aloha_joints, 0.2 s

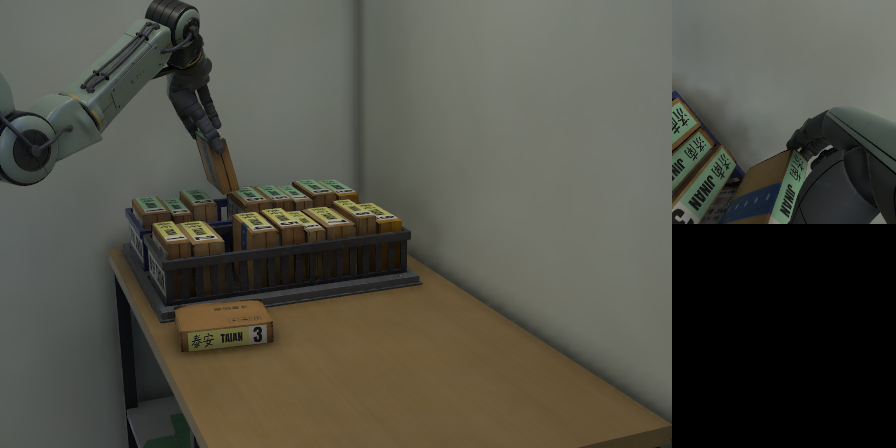R joints -23 25 98 21 -84 -63, 645 312 223, 41 -4 -91, 13 99 1, 115, tips 19 -13 147, 27 130 145, 5 129 149, -16 125 146. Torso joints 678. Base. Camera 68 -1221 521, 46 84 -27, 88 -48 -1
[-0.397, 0.429, 1.717, 0.372, -1.461, -1.093, 1.00, 0.019, -0.013, 0.147, 0.027, 0.130, 0.145, 0.005, 0.129, 0.149, -0.016, 0.125, 0.146, 0.678, 0.000, 0.000, 0.000]

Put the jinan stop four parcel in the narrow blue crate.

[-0.400, 0.407, 1.713, 0.367, -1.421, -1.109, 0.94, 0.017, -0.006, 0.147, 0.027, 0.123, 0.148, 0.005, 0.117, 0.151, -0.016, 0.124, 0.146, 0.678, 0.000, 0.000, 0.000]
